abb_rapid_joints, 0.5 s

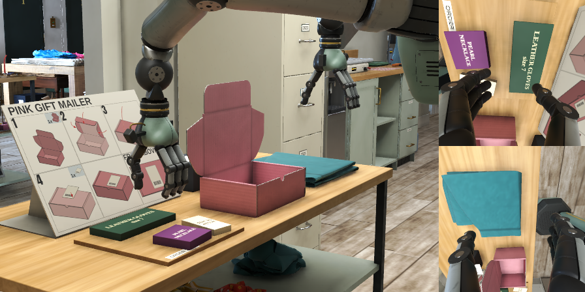R joints 131 53 -135 110 -72 18 -40, 495 -346 218, 0 -1 -100, -100 0 0, 126, tips 0 -75 145, 23 74 147, 0 74 147, -23 74 147. L joints 102 44 -119 87 -69 9 -47, 576 323 101, 1 0 -100, 100 0 1, 72, tips 0 46 145, 23 -44 147, 0 -44 147, -23 -44 147. Torso joints 749. Camera -315 1409 433, 55 -82 -18, -83 -56 0
T_ROB_R: MoveAbsJ [131.0,52.5,-135.0,109.6,-72.3,18.1,-39.7], vmax, fine, tool0;
T_ROB_R: g_MoveTo 126.1;
T_ROB_R: Set_thumb [0.0,-75.3,145.1];
T_ROB_R: Set_index [23.0,73.7,146.7];
T_ROB_R: Set_middle [0.0,73.7,146.7];
T_ROB_R: Set_ring [-23.0,73.7,146.7];
T_ROB_L: MoveAbsJ [101.6,44.1,-118.8,87.2,-69.3,8.6,-47.4], vmax, fine, tool0;
T_ROB_L: g_MoveTo 72.3;
T_ROB_L: Set_thumb [0.0,45.6,145.3];
T_ROB_L: Set_index [23.0,-44.4,146.6];
T_ROB_L: Set_middle [0.0,-44.4,146.6];
T_ROB_L: Set_ring [-23.0,-44.5,146.6];
Set_torso [749.4];

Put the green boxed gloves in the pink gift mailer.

T_ROB_R: MoveAbsJ [131.0,52.6,-135.0,109.7,-72.3,18.1,-39.6], vmax, fine, tool0;
T_ROB_R: Set_index [23.0,73.6,146.8];
T_ROB_R: Set_middle [0.0,73.6,146.8];
T_ROB_R: Set_ring [-23.0,73.6,146.8];
T_ROB_L: MoveAbsJ [98.1,39.7,-120.2,74.2,-66.9,11.9,-54.6], vmax, fine, tool0;
T_ROB_L: g_MoveTo 98.5;
T_ROB_L: Set_thumb [0.0,58.8,145.3];
T_ROB_L: Set_index [23.0,-57.1,146.7];
T_ROB_L: Set_middle [0.0,-57.2,146.7];
T_ROB_L: Set_ring [-23.0,-57.2,146.7];
